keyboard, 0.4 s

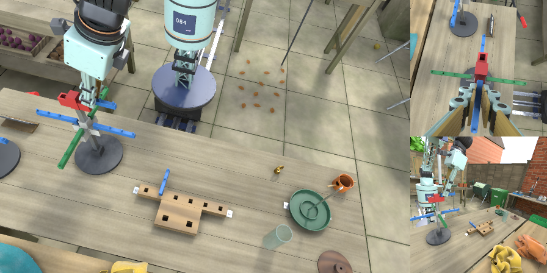R -237 543 457, -31 95 7, 22 0 98, 11. Base. Camera 1679, 10 83 55, 99 -12 0

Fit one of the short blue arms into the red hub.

> f1 x10
